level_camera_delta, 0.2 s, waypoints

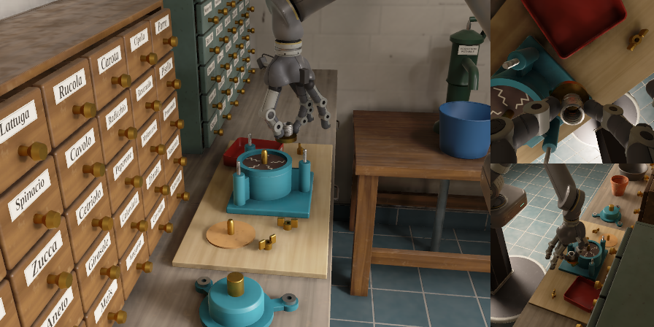R 89 472 1189, 0 100 -1, 82 0 58, 27, tips 0 -26 175, 30 95 176, 0 24 178, -30 94 176. Camera 1453, -1 43 90, 100 2 0

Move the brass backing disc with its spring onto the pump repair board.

R520536533501495500486t500521492i500500500m500468485r500500500
